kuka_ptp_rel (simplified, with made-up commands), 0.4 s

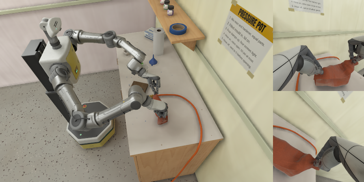R joints 45 72 -14 77 -127 70 -166, 720 -565 165, 17 -18 -97, 96 -21 20, 0, tips 17 40 135, 18 54 135, 7 49 67, -11 46 60. L joints 103 -1 -78 39 -114 34 -98, 717 -382 172, 13 -62 -77, -97 8 -23, 0, tips 17 -42 136, 18 -56 136, 7 -48 68, -11 -47 60. Torso joints 680. Camera 572 -1055 984, 1 65 -76, 99 -10 -7

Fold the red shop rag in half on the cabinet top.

R: PTP_REL {A1 11.22, A2 -3.08, A3 -6.18, A4 -6.93, A5 -3.90, A6 -3.31, A7 -3.78}
R: GRIP(0.1)
L: PTP_REL {A1 -0.31, A2 -0.12, A3 4.67, A4 -9.56, A5 6.15, A6 -6.31, A7 -16.35}
L: SET_thumb({thumb_x 1.0, thumb_y -6.6, thumb_z -3.9})
L: SET_index({index_x 1.3, index_y 7.3, index_z -4.5})
